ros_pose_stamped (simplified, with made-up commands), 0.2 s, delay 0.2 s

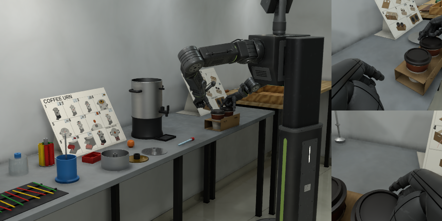R 464 -62 99, -8 54 -84, 99 15 0, 61, tips 13 -11 103, 12 89 104, 5 37 61, -8 34 52, -18 33 47. L 332 206 154, -13 -53 -84, -97 24 0, 61, tips 13 11 103, 13 -90 104, 5 -36 62, -9 -34 56, -18 -32 50. Base. Camera -1493 1820 641, 79 -58 -20, -59 -81 0
right_pose: {position: {x: 0.4637, y: -0.0622, z: 0.0992}, orientation: {x: -0.625, y: -0.727, z: -0.184, w: 0.216}}
right_gripper: {position: 0.0610}
right_thumb: {thumb_x: 0.0134, thumb_y: -0.0109, thumb_z: 0.1032}
right_index: {index_x: 0.0124, index_y: 0.0888, index_z: 0.1038}
right_middle: {middle_x: 0.0055, middle_y: 0.0367, middle_z: 0.0605}
right_ring: {ring_x: -0.0081, ring_y: 0.0341, ring_z: 0.0524}
right_little: {little_x: -0.0178, little_y: 0.0330, little_z: 0.0468}
left_pose: {position: {x: 0.3324, y: 0.2059, z: 0.1539}, orientation: {x: 0.592, y: -0.754, z: 0.176, w: 0.223}}
left_gripper: {position: 0.0612}
left_thumb: {thumb_x: 0.0131, thumb_y: 0.0108, thumb_z: 0.1032}
left_index: {index_x: 0.0126, index_y: -0.0895, index_z: 0.1036}
left_middle: {middle_x: 0.0049, middle_y: -0.0365, middle_z: 0.0619}
left_ring: {ring_x: -0.0088, ring_y: -0.0336, ring_z: 0.0556}
left_little: {little_x: -0.0177, little_y: -0.0324, little_z: 0.0500}
base: {forward: 0.0000, left: 0.0000, turn_left: 0.000}

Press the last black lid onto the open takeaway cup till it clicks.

right_pose: {position: {x: 0.4638, y: -0.0673, z: 0.1091}, orientation: {x: -0.625, y: -0.727, z: -0.184, w: 0.217}}
right_gripper: {position: 0.0611}
right_thumb: {thumb_x: 0.0132, thumb_y: -0.0108, thumb_z: 0.1032}
right_index: {index_x: 0.0124, index_y: 0.0898, index_z: 0.1039}
right_middle: {middle_x: 0.0055, middle_y: 0.0367, middle_z: 0.0625}
right_ring: {ring_x: -0.0081, ring_y: 0.0341, ring_z: 0.0545}
right_little: {little_x: -0.0179, little_y: 0.0329, little_z: 0.0494}
left_pose: {position: {x: 0.3325, y: 0.2059, z: 0.1538}, orientation: {x: 0.592, y: -0.754, z: 0.176, w: 0.223}}
left_gripper: {position: 0.0609}
left_thumb: {thumb_x: 0.0132, thumb_y: 0.0109, thumb_z: 0.1035}
left_index: {index_x: 0.0129, index_y: -0.0895, index_z: 0.1038}
left_middle: {middle_x: 0.0049, middle_y: -0.0365, middle_z: 0.0620}
left_ring: {ring_x: -0.0085, ring_y: -0.0334, ring_z: 0.0556}
left_little: {little_x: -0.0173, little_y: -0.0324, little_z: 0.0500}
base: {forward: 0.0000, left: 0.0001, turn_left: 0.000}
